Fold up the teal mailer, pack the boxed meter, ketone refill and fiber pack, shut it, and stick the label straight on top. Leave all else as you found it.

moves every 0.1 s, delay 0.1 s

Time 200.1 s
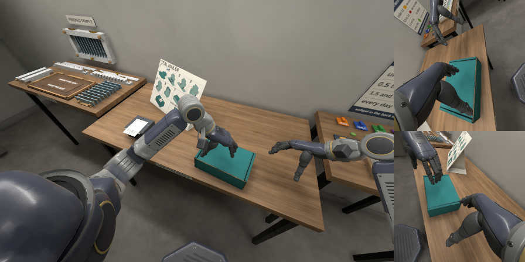C546 R580619324464592484462501593096t515488623i521606624m504606625r488607622l472605602e614608240 L522621335492600499401492492096t515512623i521394624m504394625r488393621l472395602e440612317 E520546

Li496500500m500541488r500538497l501520507
Li495500500m501555465r502563471l505551499
Lm502544452r502554450l507562471
Li498500500m502521463r503527454l505542453
Ll502515463
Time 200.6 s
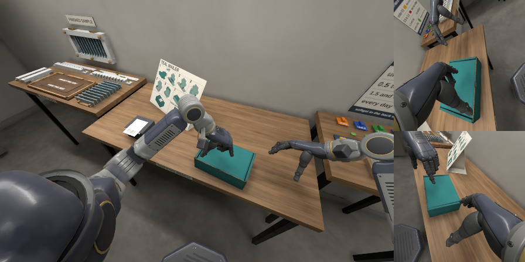C546 R580619324464592484462501593096t515488623i521606624m504606625r488607622l472605602e614608240 L522621335492600499401492492073t515512623i516396624m505454585r490459584l478457589e440612317 E520546

Lm501501494l500500484
Lm500500498r500500495l500499494
R505499498500499498500 Lt500492502i500508502r500499495
R515498497500497496500 Lt500488502i500511502
R527497496501494493500 Lt500488501i500512501r500500499
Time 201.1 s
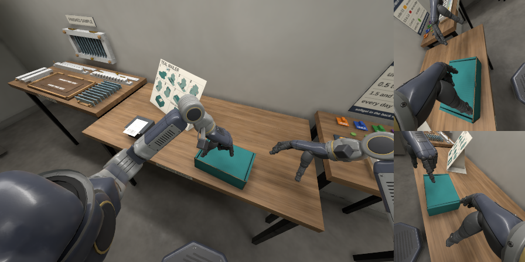C546 R582619324466593484461502592096t515488623i521606624m504606625r488607622l472605602e615608240 L522621335492600499401492492066t515509624i515399625m506456574r490460567l478461560e441612317 E520546

R537497495502492490500 Lt500489500i500511500
R544497493502491488500e513480498 Lt500491499i500510499
R547496493502491488500e513478498 Lt500489500i500511500
R548496493502491488500e511480499 Lt500488500i500512500
R547496493502490488500e510481500 Lt500488500i500512500
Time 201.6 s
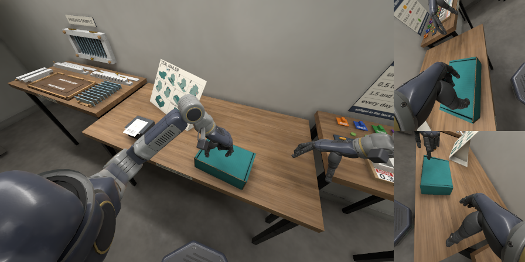C546 R605618321487598483448507585096t515488623i521606624m504606625r488607622l472605602e620599240 L522621335492600499401492492039t515491624i516418625m506456574r490460566l478461560e440612317 E520546

R543497493502491488500e509482500 Lt500490500i500512500
R537497494501492489500 Lt500491500i500505500
R531497495501493491500 Lt500493500i500505500
R525497496501495493500 Lt500494499i500509498m500500499r500500499l501500499
R517498497501497495500 Lt500499500i500502500m500500501l501500500
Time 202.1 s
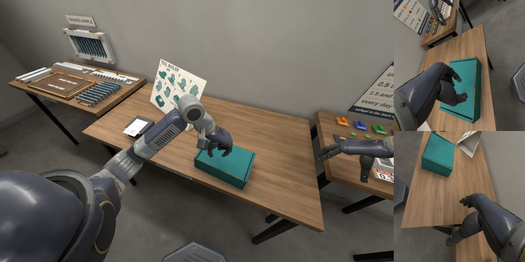C546 R628616318508599486438516577096t515488623i521606624m504606625r488607622l472605602e625590239 L522621335492600499401492492018t515476625i516430625m506456574r490460566l478461560e440612317 E520546

Lt500493498i500507498m500500499l500500499
Lt501483496i502514496m500500497r500500497l500500498
Lt500501500i500498500m500499500r500500501l500500501
Li499492502m500500501r500500501l500500501
hold
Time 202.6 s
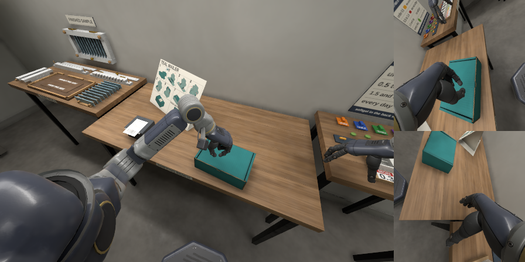C546 R631616318511598487437517576096t515488623i521606624m504606625r488607622l472605602e625589239 L522621335492600499401492492005t516468623i516439624m506456573r490460565l479461559e440612317 E520546

hold
hold
hold
B499503501
B496513505
B491526510
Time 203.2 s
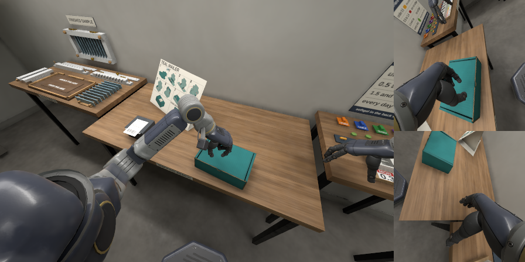C546 R631616318511599487437517576096t515488623i521606624m504606625r488607622l472605602e625589239 L522621335492600499401492492016t515475624i515432625m506456574r490460566l478461560e440612317 E520546

B487539514
B483548518
R495497500 B481554520
B481555520
B482553519
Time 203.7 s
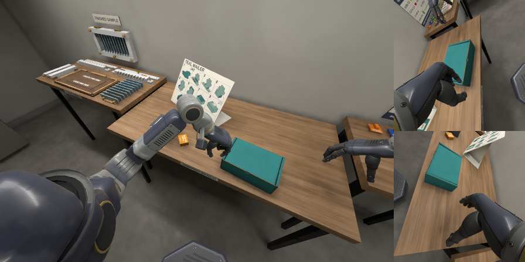C546 R631615318511598487437518576096t515488623i521606624m504606625r488607622l472605602e629589238 L522621335492600499401492492016t515475624i515432625m506456574r490460566l478461560e444612316 E520546

B484547517
B487538514
B491526510
B496512505
L504500498500500501500
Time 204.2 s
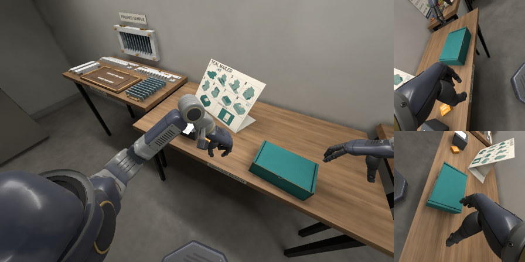C546 R632615318512598486437518576096t515488623i521606624m504606625r488607622l472605602e628589239 L523621335493600499401493492016t515475624i515432625m506456574r490460566l478461560e443612317 E520546

hold
hold
hold
hold
hold
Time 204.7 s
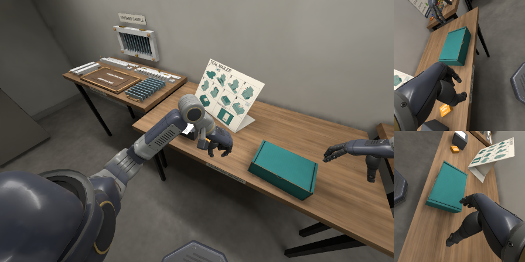C546 R631616318511598487437517576096t515488623i521606624m504606625r488607622l472605602e625589239 L522621335492600499401492492016t515475624i515432625m506456574r490460566l478461560e440612317 E520546

hold
hold
L497501502503504502500
L492503504507508504500
L488504506511512506500
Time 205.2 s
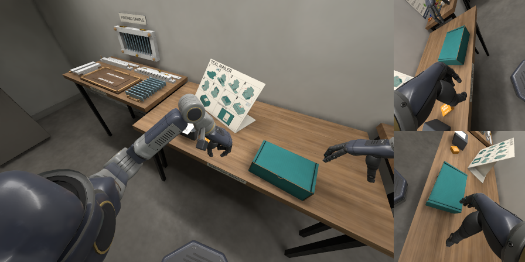C546 R631616318511598487437517576096t515488623i521606624m504606625r488607622l472605602e625589239 L521621336490599503401490496016t515475624i515432625m506456574r490460566l478461560e440611317 E520546

L486505508513515508500
L485507509515516509500
L484508510516517510500
L483507510516518510500
L483507510515518510500
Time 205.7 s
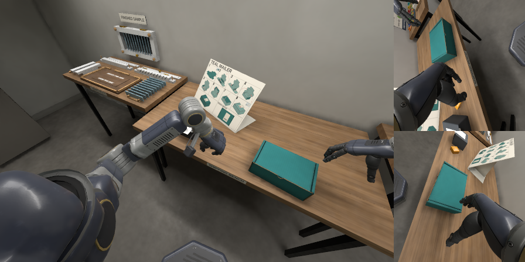C546 R631616318511598487437517576096t515488623i521606624m504606625r488607622l472605602e625589239 L513625343479592534406471520016t515475624i515432625m506456574r490460566l478461560e436608318 E520546

L483508510515517510500
L483508510516517509500
L483508511516518509500e481494496
L482509511515518510500e480493495
L482509511515517510500e480495492
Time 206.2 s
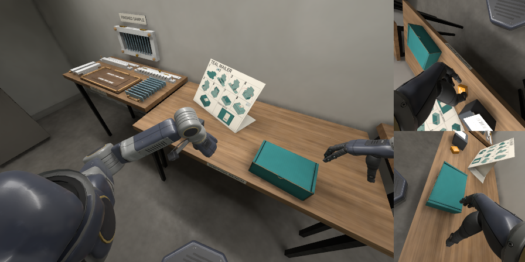C546 R631616318511598487437517576096t515488623i521606624m504606625r488607622l472605602e625589239 L504629350481573566424447537016t515475624i515432625m506456574r490460566l478461560e428605317 E520546

L482509510516517510500e478496489
L481509510516518510500
L481508511515518510500
L482508512515518509500
L482509512516518509500
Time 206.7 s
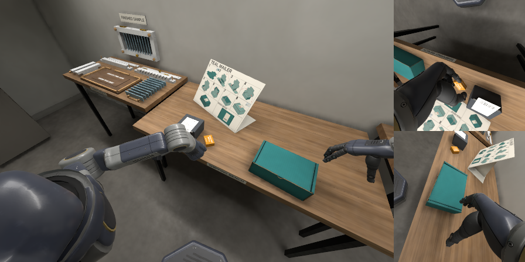C546 R631616318511598487437517576096t515488623i521606624m504606625r488607622l472605602e625589239 L496633357493550586447425539016t515475624i515432625m506456574r490460566l478461560e415602311 E520546

L481509512516517510500
L481509512515517510500
L481509513515518509500
L480508513515518509500
L481508513515517510500
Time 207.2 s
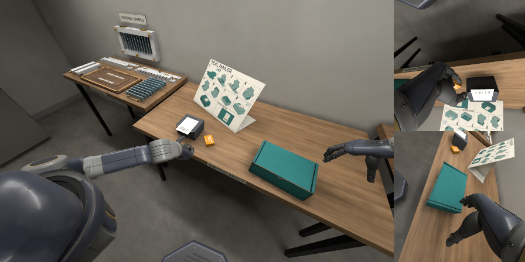C546 R631616318511598487437517576096t515488623i521606624m504606625r488607622l472605602e625589239 L487637364518523596474407527016t515475624i515432625m506456574r490460566l478461560e402596300 E520546

L482508512515516509500
L484507511513515508500
L486506509511513507500
L489505507509510505500
L491503506507508504500
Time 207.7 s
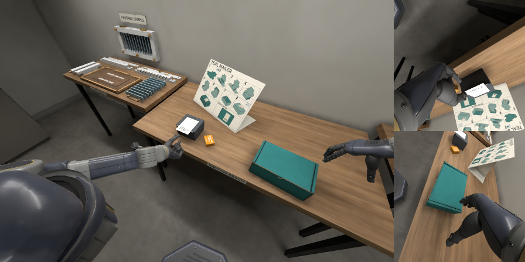C546 R631616318511598487437517576096t515488623i521606624m504606625r488607622l472605602e625589239 L478641371545503589497400505016t515475624i515432625m506456574r490460566l478461560e393589292 E520546

L495501503504505503500
hold
hold
hold
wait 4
L504498510t500498500i500502500
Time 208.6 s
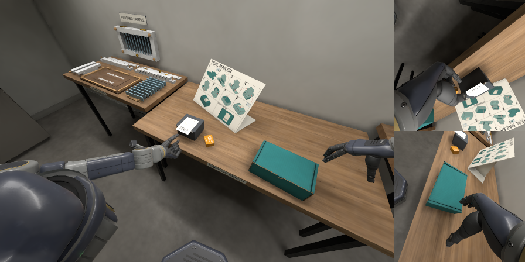C546 R631616318511598487437517576096t515488623i521606624m504606625r488607622l472605602e625589239 L477641372551500586500400500016t515475624i515432625m506456574r490460566l478461560e392588291 E520546

L508498520500499500500t501489498i501511498m500500498r500500498l501500498
L510498523t500496499i500504499m500500501r499500500l501500500
L510499521t501488497i502512497m500500498r500500498l500499498
L509499516t499504501i499495501m500500501r500500501l500500501
L507499511t499505502
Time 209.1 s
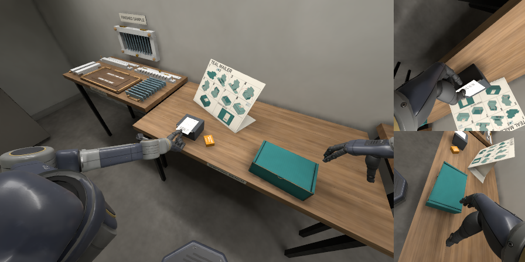C546 R631616318511598487437518576096t515488623i521606624m504606625r488607622l472605602e625589239 L481641383550500587500400500002t516466622i517442623m506456573r490460565l479461558e397586300 E520546

L503499505
hold
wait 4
L499500498
hold
hold
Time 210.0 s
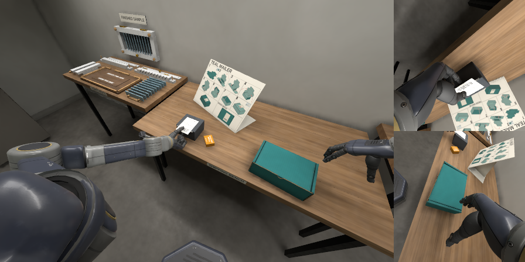C546 R631616318511598487437517576096t515488623i521606624m504606625r488607622l472605602e625589239 L483641385550500587500400500013t515473625i515434625m506456574r490460566l479461560e399585303 E520546

hold
Lt500493500i500504500
hold
Lt500494500i500504500
Lt500494499i500504500
Lt500495500i500504500
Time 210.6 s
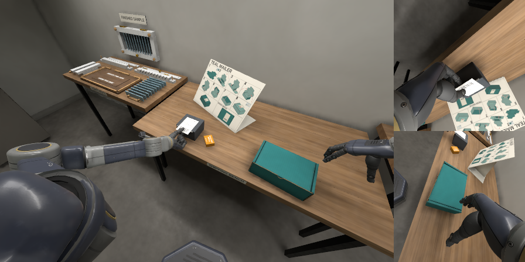C546 R631616318511598487437517576096t515488623i521606624m504606625r488607622l472605602e625589239 L483641385550500587500400500004t515466625i515438625m506456574r490460566l479461560e399586303 E520546

Lt500495500i500504500
Lt500496500i500505500
Lt500495500i500505500
Lt500496500i501505500
Li501505500
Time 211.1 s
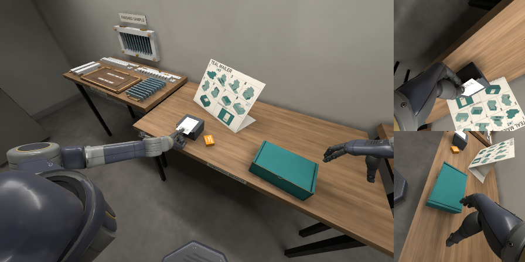C546 R631616318511598487437517576096t515488623i521606624m504606625r488607622l472605602e625589239 L483641385550500587500400500000t515459625i516445626m506456574r490460566l479461560e399586303 E520546

L500498500t501496498i501504498
L500495500t501492497i501508497m500500498r500499498l500499498
L499488498t501488495i501510495m500500497r500500497l501500497e497493500
L496480493m500500497l501500497
L502475486i502511496m500500497r500500497l501499497
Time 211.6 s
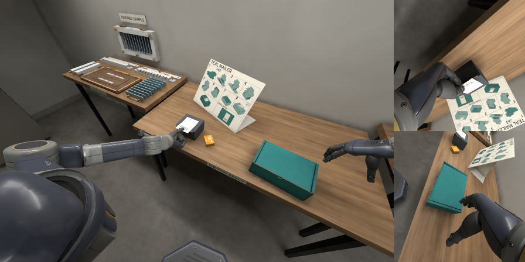C546 R631616318511598486437518576096t515488623i521606624m504606625r488607622l472605602e625589239 L482637384550500587500400500000t515457624i516447625m506456572r490460564l479461557e398584303 E520546

L517473480m500500497r500500497l501500498
L531477477499501500500m500500497r500500497l500500498
L541484476498501501500m500500497r500500497l500500498
L546488476499501501500
L547489476499501501500m500500497r500499497l500499498
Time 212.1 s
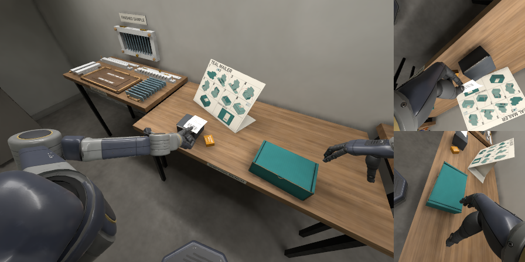C546 R631616318511598487437517576096t515488623i521606624m504606625r488607622l472605602e625589239 L497626373551503586501400502000t515457624i517447625m506456567r490460559l479460554e401579309 E520546

L546489475499501501500e536514528
L546488475499501500500m500500497l500499498e542513527
L546489475499501500500
L546489475499501501500m500499498r499499499l500499499
L546491475499501501500
